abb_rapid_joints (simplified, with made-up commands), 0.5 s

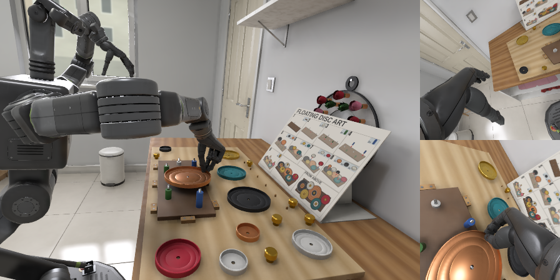R joints 120 59 -114 111 83 -58 36, 497 -243 62, -13 -4 -99, 94 31 -14, 0, tips 14 40 124, 20 51 125, 5 50 125, -10 43 56, -22 42 51. L joints 148 64 -73 124 -66 111 -115, 280 249 348, 0 0 -100, -100 0 0, 96, tips 15 12 123, 21 -106 124, 4 -106 125, -13 -107 122, -28 -104 102. Torso joints 217. Base. Camera 158 -883 372, 46 84 -27, 89 -46 7
T_ROB_R: MoveAbsJ [120.1,58.8,-114.4,110.8,83.1,-57.8,36.2], v10, fine, tool0;
T_ROB_R: g_MoveTo 0.0;
T_ROB_R: Set_thumb [14.1,39.9,123.8];
T_ROB_R: Set_index [20.3,50.5,125.0];
T_ROB_R: Set_middle [5.4,49.6,124.8];
T_ROB_R: Set_ring [-10.3,42.9,55.8];
T_ROB_R: Set_little [-21.8,41.5,51.1];
T_ROB_L: MoveAbsJ [148.3,64.5,-72.8,124.2,-66.5,110.6,-114.8], v10, fine, tool0;
T_ROB_L: g_MoveTo 96.0;
T_ROB_L: Set_thumb [15.1,12.0,123.1];
T_ROB_L: Set_index [21.1,-105.7,124.2];
T_ROB_L: Set_middle [4.0,-106.2,125.3];
T_ROB_L: Set_ring [-12.5,-106.9,121.5];
T_ROB_L: Set_little [-28.1,-104.4,102.2];
Set_torso [217.4];
Set_base [0.0,0.0,0.0];

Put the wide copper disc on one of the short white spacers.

T_ROB_R: MoveAbsJ [119.2,58.8,-114.7,111.1,82.0,-57.0,36.8], v20, fine, tool0;
T_ROB_R: Set_thumb [19.0,71.6,107.0];
T_ROB_R: Set_index [19.0,34.4,117.9];
T_ROB_R: Set_middle [4.9,35.4,116.8];
T_ROB_R: Set_ring [-10.5,43.2,55.6];
T_ROB_R: Set_little [-21.4,41.5,51.0];
